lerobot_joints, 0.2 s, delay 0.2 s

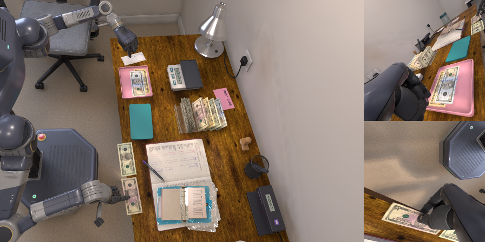R joints 94 59 -89 112 66 -80 -165, 431 -348 16, 84 12 -54, -55 13 -83, 0, tips 14 42 125, 16 54 126, 6 44 69, -9 41 61, -21 40 56. L joints 88 60 -71 88 112 -74 -62, 460 341 97, 26 -34 -91, -57 71 -42, 0, tips 21 -44 80, 17 -48 124, 6 -43 75, -10 -41 66, -22 -39 60. Torso joints 436. Base. Camera 447 -671 1317, 17 46 -87, 99 -9 14
{"right_j1.pos": 94.1, "right_j2.pos": 59.1, "right_j3.pos": -89.1, "right_j4.pos": 112.4, "right_j5.pos": 66.1, "right_j6.pos": -80.0, "right_j7.pos": -164.9, "right_grip.pos": 0, "right_thumb_x.pos": 14.4, "right_thumb_y.pos": 41.9, "right_thumb_z.pos": 125.5, "right_index_x.pos": 16.4, "right_index_y.pos": 54.0, "right_index_z.pos": 126.1, "right_middle_x.pos": 6.4, "right_middle_y.pos": 43.9, "right_middle_z.pos": 69.4, "right_ring_x.pos": -9.5, "right_ring_y.pos": 40.8, "right_ring_z.pos": 61.4, "right_little_x.pos": -21.5, "right_little_y.pos": 39.6, "right_little_z.pos": 55.8, "left_j1.pos": 88.5, "left_j2.pos": 59.5, "left_j3.pos": -71.1, "left_j4.pos": 87.7, "left_j5.pos": 112.1, "left_j6.pos": -73.9, "left_j7.pos": -62.2, "left_grip.pos": 0, "left_thumb_x.pos": 20.9, "left_thumb_y.pos": -43.8, "left_thumb_z.pos": 80.3, "left_index_x.pos": 17.2, "left_index_y.pos": -47.5, "left_index_z.pos": 124.4, "left_middle_x.pos": 6.2, "left_middle_y.pos": -43.2, "left_middle_z.pos": 74.6, "left_ring_x.pos": -10.2, "left_ring_y.pos": -40.6, "left_ring_z.pos": 66.3, "left_little_x.pos": -22.3, "left_little_y.pos": -38.6, "left_little_z.pos": 59.8, "t1.pos": 436.2, "forward.pos": 0.0, "left.pos": 0.0, "turn_left.pos": 0.0}

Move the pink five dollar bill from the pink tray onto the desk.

{"right_j1.pos": 93.6, "right_j2.pos": 58.8, "right_j3.pos": -89.4, "right_j4.pos": 111.4, "right_j5.pos": 65.6, "right_j6.pos": -79.5, "right_j7.pos": -165.2, "right_grip.pos": 1, "right_thumb_x.pos": 15.3, "right_thumb_y.pos": 35.8, "right_thumb_z.pos": 124.3, "right_index_x.pos": 15.9, "right_index_y.pos": 58.0, "right_index_z.pos": 125.0, "right_middle_x.pos": 6.4, "right_middle_y.pos": 43.9, "right_middle_z.pos": 74.5, "right_ring_x.pos": -9.8, "right_ring_y.pos": 40.7, "right_ring_z.pos": 63.9, "right_little_x.pos": -21.1, "right_little_y.pos": 38.6, "right_little_z.pos": 59.8, "left_j1.pos": 88.5, "left_j2.pos": 59.5, "left_j3.pos": -71.1, "left_j4.pos": 87.7, "left_j5.pos": 112.1, "left_j6.pos": -73.9, "left_j7.pos": -62.2, "left_grip.pos": 0, "left_thumb_x.pos": 21.8, "left_thumb_y.pos": -43.8, "left_thumb_z.pos": 80.3, "left_index_x.pos": 16.5, "left_index_y.pos": -48.4, "left_index_z.pos": 124.7, "left_middle_x.pos": 6.2, "left_middle_y.pos": -43.2, "left_middle_z.pos": 74.5, "left_ring_x.pos": -9.9, "left_ring_y.pos": -40.6, "left_ring_z.pos": 67.1, "left_little_x.pos": -22.3, "left_little_y.pos": -38.7, "left_little_z.pos": 59.8, "t1.pos": 436.2, "forward.pos": 0.0, "left.pos": 0.0, "turn_left.pos": 0.0}
